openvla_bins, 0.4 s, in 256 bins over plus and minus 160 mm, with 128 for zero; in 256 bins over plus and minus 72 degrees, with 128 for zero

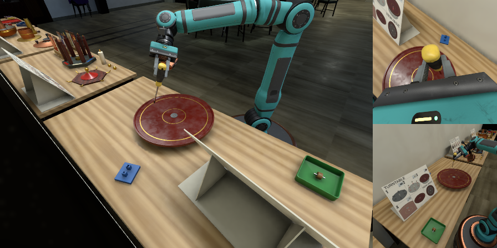R -106 -204 718, -10 99 -14, -95 -14 -27, 32. Base. Camera 603, -2 -74 -67

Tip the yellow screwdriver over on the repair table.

83 163 137 135 57 119 55 128 128 128
